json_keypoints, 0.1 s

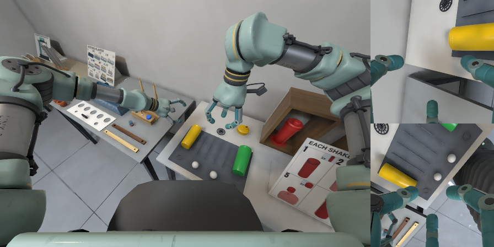R 404 -128 1128, -1 1 -100, -90 44 1, 44, tips 0 -30 146, 26 15 147, -26 15 146. L 600 37 982, 38 -67 -63, -90 -12 -41, 85, tips 0 51 146, 44 -25 146, -44 -25 146. Base. Head 0 48. Camera 106 0 1444, 67 0 -75, 0 -100 0
{"right": {"points": [405.4, -129.4, 1248.2, 433.2, -142.1, 1127.8, 375.7, -114.1, 1128.6], "thumb": [0.0, -29.8, 146.4], "index": [26.1, 14.8, 146.6], "middle": [-26.3, 14.9, 146.4]}, "left": {"points": [554.4, 117.8, 1057.7, 552.4, 30.6, 960.0, 647.5, 43.3, 1003.4], "thumb": [0.0, 50.7, 146.4], "index": [44.0, -25.2, 146.2], "middle": [-43.9, -25.2, 146.4]}, "base": [0.0, 0.0, 0.000], "head": [0.000, 0.838]}

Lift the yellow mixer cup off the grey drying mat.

{"right": {"points": [405.4, -129.7, 1248.2, 433.4, -142.3, 1127.8, 375.6, -114.2, 1128.6], "thumb": [0.0, -29.9, 146.4], "index": [26.1, 14.4, 146.5], "middle": [-26.1, 14.8, 146.4]}, "left": {"points": [541.3, 63.4, 1062.1, 526.2, 12.4, 942.3, 621.9, -4.0, 983.7], "index": [43.4, -24.8, 146.2], "middle": [-43.3, -24.9, 146.4]}, "head": [0.002, 0.838]}
